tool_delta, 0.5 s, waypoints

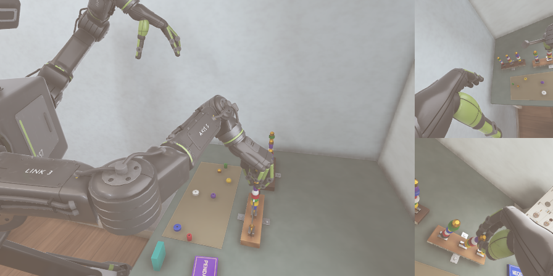R 115 405 509, 0 100 0, 94 0 -34, 3, tips 12 37 123, 24 56 125, 4 54 124, -10 43 56, -22 41 51. L -154 105 759, 0 100 0, -97 0 -24, 96, tips 15 12 123, 21 -106 124, 4 -106 125, -13 -107 122, -28 -104 102. Base. Camera 544, -2 47 88, 100 4 0

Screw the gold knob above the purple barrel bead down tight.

R499502498500499514497t506524490i497490496m502491495r500500500l500500500 L500500500500500500500 B500500500
